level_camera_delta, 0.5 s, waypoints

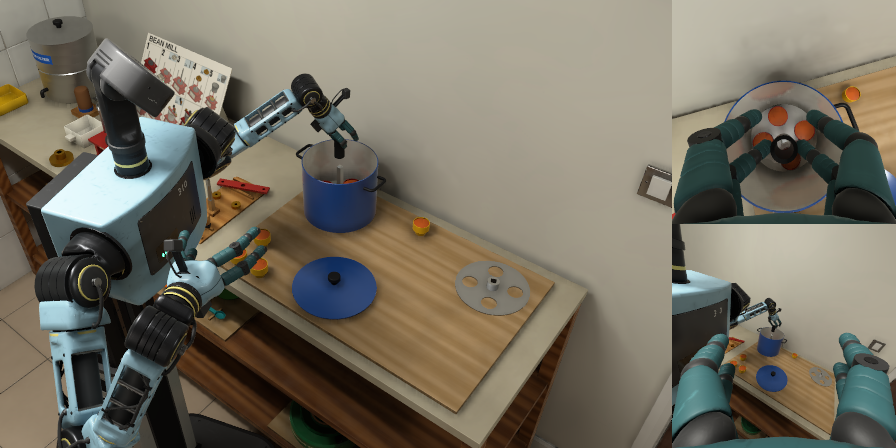R -191 771 817, 28 10 96, 93 -27 -24, 112, tips 19 -66 131, 19 66 131, -19 66 131, -19 -66 131. L 20 1087 1593, 44 85 30, 57 0 -82, 46, tips 19 31 131, 19 -31 131, -19 -20 129, -19 21 129. Base. Camera 1363, 0 66 75, 100 0 0

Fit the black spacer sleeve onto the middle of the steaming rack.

R500500500500500500500 L501613500499500500501t500500501i500499500m500508498r500492498 B500500500
